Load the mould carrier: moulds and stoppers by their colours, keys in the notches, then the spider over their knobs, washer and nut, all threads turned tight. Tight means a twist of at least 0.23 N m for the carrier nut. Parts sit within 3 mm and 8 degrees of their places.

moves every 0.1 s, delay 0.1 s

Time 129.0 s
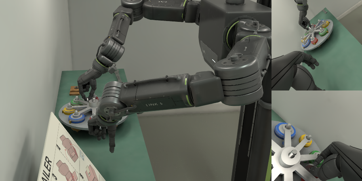C523 R458639555500600500401500486000t513533604i514546605m505537556r492534550l482534544e500568628 L481637473500600500545500411063t513498605i520423606m505423605r491466555l482467550e558572432

R501495501
R500491501m500501498r500501499
R501488501
R501484501
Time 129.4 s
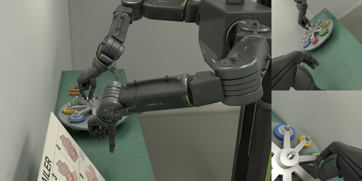C523 R458637555500600500401500486000t513533604i514546605m505538553r492535548l482535543e500568628 L481637473500600500545500411063t513498605i520423606m505423605r491466555l482467550e558572432

R501481501
R501480501i501493498r499501499e501488500
R501481501e501487499
R501484501
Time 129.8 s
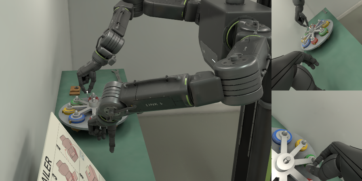C523 R458631555500600500401500486000t513533604i514546605m505538553r491536547l482535543e501564629 L481637473500600500545500411063t513498605i520423606m505423605r491466555l482467550e558572432

R501488501
Rt501508497
hold
hold
